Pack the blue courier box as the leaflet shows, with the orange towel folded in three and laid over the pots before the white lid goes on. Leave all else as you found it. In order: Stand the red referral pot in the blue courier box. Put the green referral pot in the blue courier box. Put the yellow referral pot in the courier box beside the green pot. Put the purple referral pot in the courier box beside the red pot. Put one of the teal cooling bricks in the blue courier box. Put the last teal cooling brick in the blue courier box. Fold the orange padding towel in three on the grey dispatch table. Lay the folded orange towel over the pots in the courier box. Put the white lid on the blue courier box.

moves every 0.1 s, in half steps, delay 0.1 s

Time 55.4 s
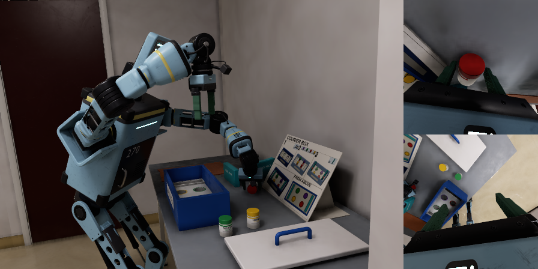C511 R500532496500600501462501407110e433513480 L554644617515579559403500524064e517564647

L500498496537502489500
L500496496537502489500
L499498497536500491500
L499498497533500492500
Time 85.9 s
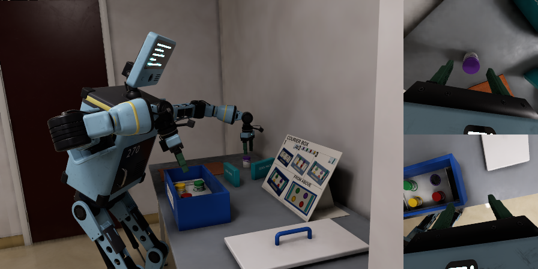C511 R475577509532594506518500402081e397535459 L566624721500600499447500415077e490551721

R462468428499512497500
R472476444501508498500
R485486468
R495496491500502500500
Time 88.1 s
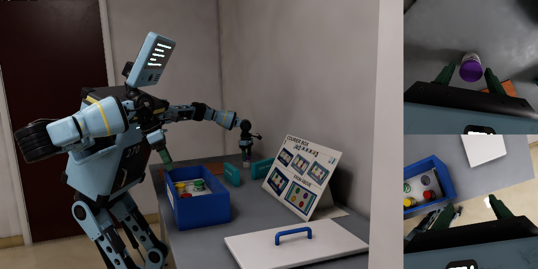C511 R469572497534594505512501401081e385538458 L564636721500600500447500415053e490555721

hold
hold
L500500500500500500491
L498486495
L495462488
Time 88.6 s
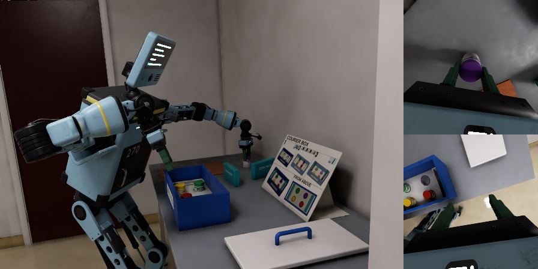C511 R469572497534594505512501401081e385538458 L563635721500600500447500415047e490554721

L486442469
L474434440
L465434421
L463434417499500502500
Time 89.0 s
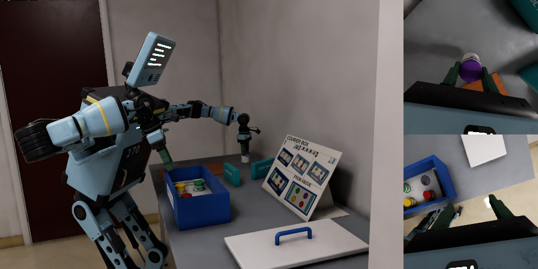C511 R469572497534594505512501401081e385538458 L557619708501600501447501415047e484551726

L465434418
L465434416
L465436416
L464436415
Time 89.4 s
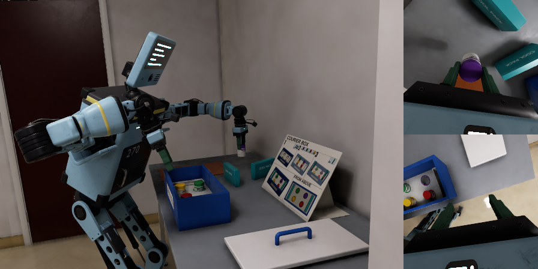C511 R469572497534594505512501401081e385538458 L551607692501600501447501415047e482549728

L462440414
L462448410e520482487
L460460405e528480483
L457474401e532482476
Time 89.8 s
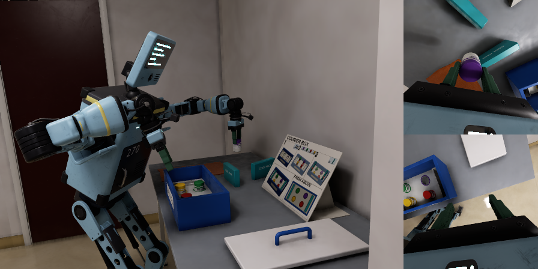C511 R469572497534594505512501401081e385538458 L541595670501600501447501415047e485546725

L455486400
L456492398
L456500398499500502500
L456500398e548482452
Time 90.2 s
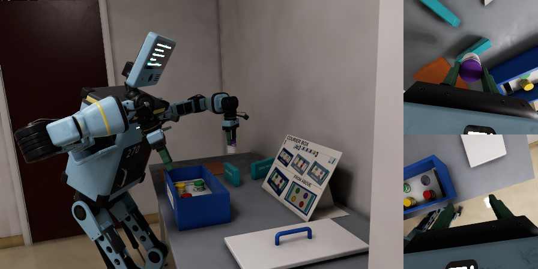C511 R469572497534594505512500401081e385538458 L533594651501600501448501415047e494543717

L456500398e550478444
Re499494502 L455498400
L455500400
L458498399
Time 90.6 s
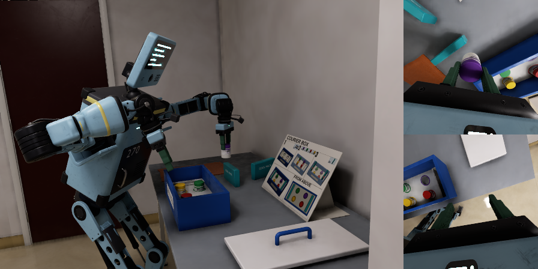C511 R469572497534594505512500401081e384538458 L522594626501600500448501415047e505539704

L458502399
L456500398
L455498400e536486404
L457498401e529482401
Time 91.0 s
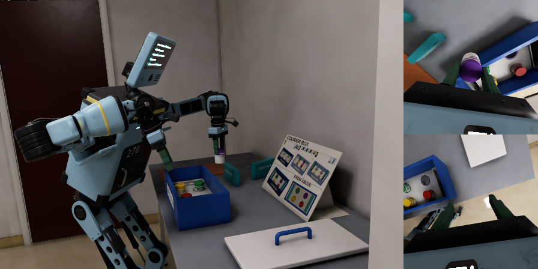C511 R469572497534594505512500401081e384538458 L512594604500600500447500415047e514536684

L458500399e522484395
L456500398500500500500
L457506401
L459512402
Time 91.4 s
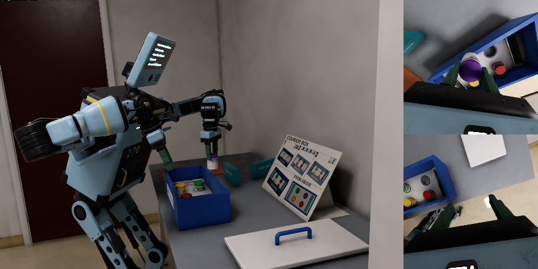C511 R469572497534594505512500401081e384538458 L504594584500600501448501415047e518534660

L464528414
L473550438e497522429
L485568463e499530457
L495576484e502538479
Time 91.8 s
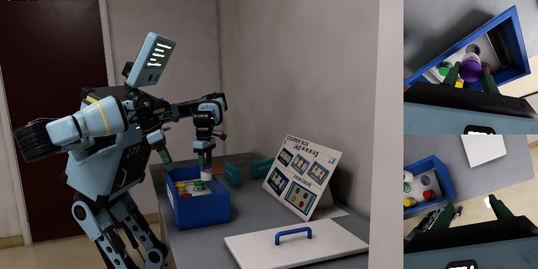C511 R469572497534594505512501401081e384538458 L498606569500600500447500415047e517539644

L498576495e503540490
L498566499
L500546500
L500522500
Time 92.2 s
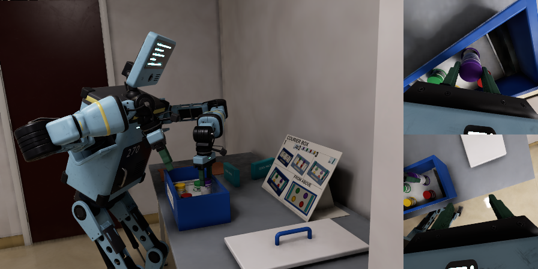C511 R469572497534594505512501401081e384538458 L497618569500600500447500415047e518546642

L500504500
hold
hold
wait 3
L502512501
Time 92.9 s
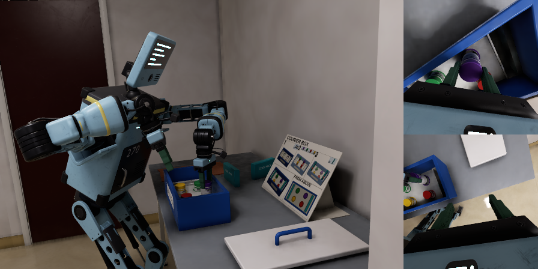C511 R469572497534594505512501401081e384538458 L498619569500600500447500415047e518547642

L501524503501500503500
L501528503
L502522501500500500500
L500524500
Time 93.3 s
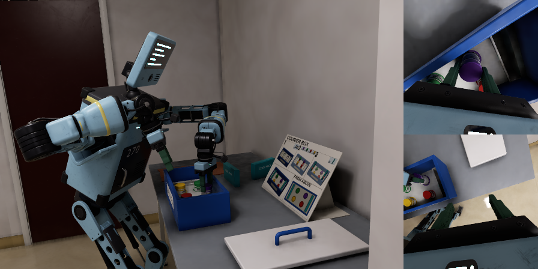C511 R469572497534594505512501401081e384538458 L498624569499600500447500415047e518550642

L498528499
L500534500
L500532500
L500520500
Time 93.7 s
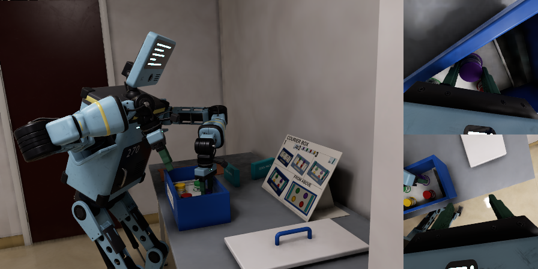C511 R469572497534594505512500401081e384538458 L498630569500600500447500415047e517554641

hold
hold
hold
L499504502500500500511
L499500502e501492498
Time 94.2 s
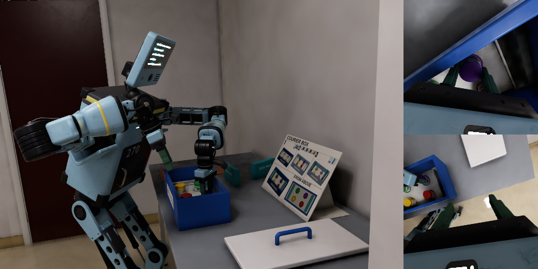C511 R468572497534594505512500401081e384538458 L498630569500600500448500415047e517554641

L500498500
hold
hold
hold
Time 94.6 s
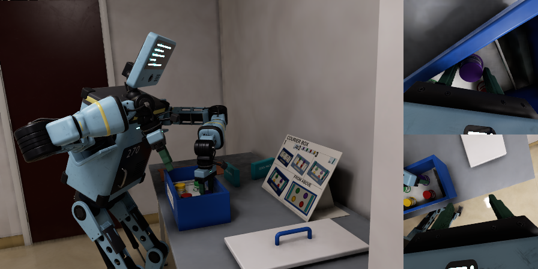C511 R469572497534594505512501401081e384538458 L498630569500600500448500415058e517553641

hold
hold
L500472500
L502444501
L507426508500498500500
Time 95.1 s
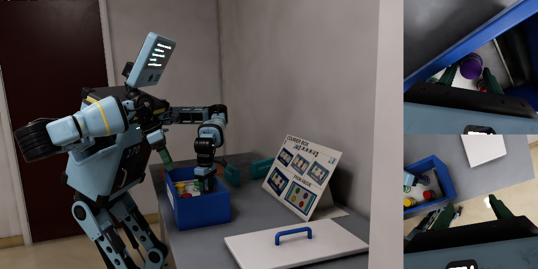C511 R469572497534594505512501401081e384538458 L498624569500600500448500415058e518550642

L515422519502494501500
L531422537502488501500e504452551
L544430555500484500500e503456571
L553446564500482500500e501468579
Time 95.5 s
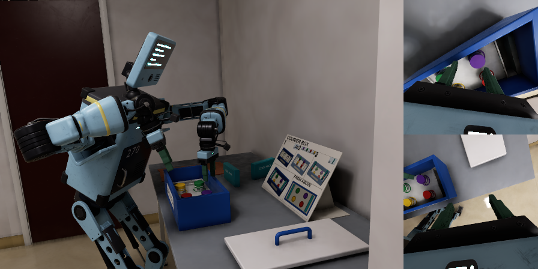C511 R469572497534594505512501401081e384538458 L504608577500600500455500411058e518541652

L557466570502480501503e499484580
L559478571502474501500e495490578
L560486572500468500500e492494576
L562494577500464500500e488500579
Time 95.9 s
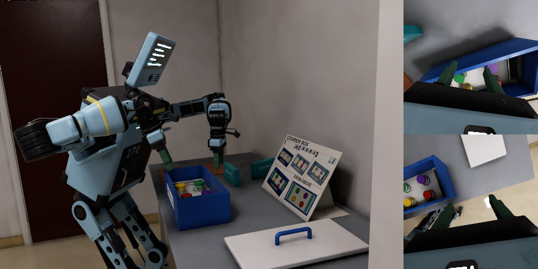C511 R469572497534594505512501401081e384538458 L517602592500600500473500404061e518538669

L565496581500466500500e484502577
L568498580500468500500
L568500580502468501500
L567504582502468501503
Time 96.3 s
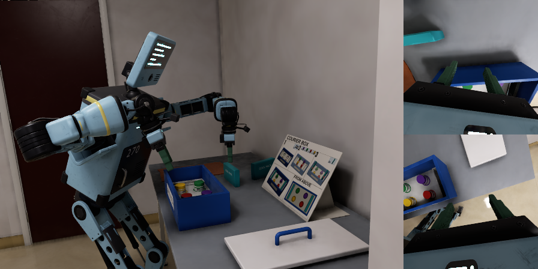C511 R469572497534594505512501401081e384538458 L532602610499600500498500400061e514539685

L567506582501468498500
L565508581501468498500e481502544
L564510578501470498500
L562512573501476498500
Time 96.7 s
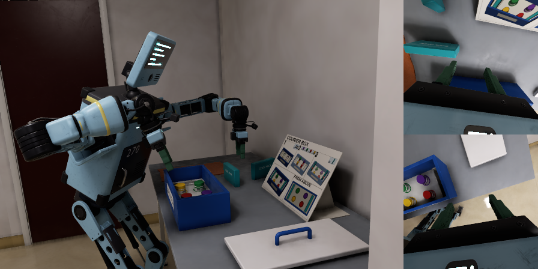C511 R469572497534594505512500401081e384537458 L546603628500600500521500402064e510541696

L558518568500480500500
L555516565500482500500
L553518564500482500500
L553522564501484498500
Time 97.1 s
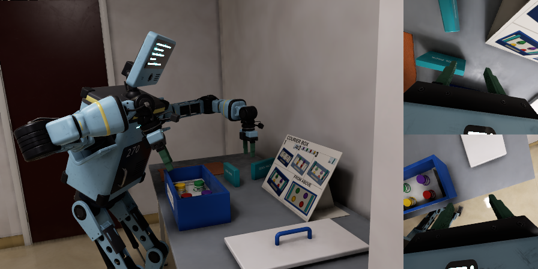C511 R469572497534594505512501401081e384537458 L560608644499600500537500407064e507544700

L553524564501484498500e496506507
L553526564501484498500
L553524564501482498500
L553524564500482500500
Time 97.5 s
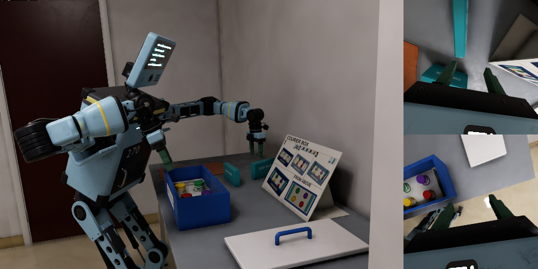C511 R469572497534594505512500401081e384538458 L571613658499600500548500412064e507546701

L551526563500484500500
L548522557501486498500
L540518546501488498500
L523510527501492498500
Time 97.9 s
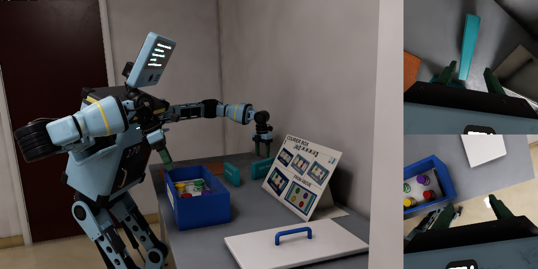C511 R469572497534594505512500401081e384538458 L580617669499600500556500417064e509550698

hold
hold
hold
hold
